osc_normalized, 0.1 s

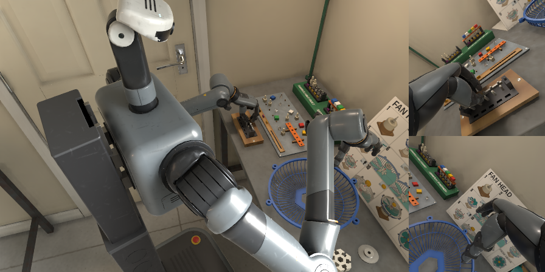R 560 -233 193, 0 0 -100, 100 0 0, 96, tips 17 -13 122, 29 106 123, 6 107 125, -18 107 121. L 509 191 42, 7 -6 -100, -94 32 -8, 8, tips 17 -34 124, 25 -58 125, 6 -59 125, -13 -42 58. Base. Camera -68 -530 897, 31 62 -72, 86 -51 -7

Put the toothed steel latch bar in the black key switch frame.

[0.000, 0.000, 0.000, 0.000, 0.000, 0.000, -1.00, 0.000, 0.000, 0.000, 0.000, 0.000, 0.000, 0.000, 0.000, 0.000, 0.000, 0.000, 0.000, 0.001, 0.001, 0.033, 0.000, 0.000, 0.000, 0.84, 0.000, 0.000, 0.000, 0.000, 0.000, 0.000, 0.000, 0.000, 0.000, 0.000, 0.000, 0.000, 0.000, 0.000, 0.000]
